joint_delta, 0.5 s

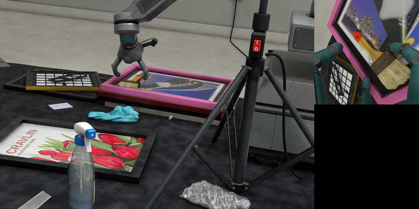R joints -1 96 37 -68 66 -79, 711 -146 132, 5 -64 -77, -6 76 -64, 98, tips 0 -57 147, 49 28 147, -49 28 147. Torso joints 22. Camera 208 1653 626, 21 -93 -32, -97 -24 8

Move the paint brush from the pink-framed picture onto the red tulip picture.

R500539437505517473501t500499500i500500500m500500500
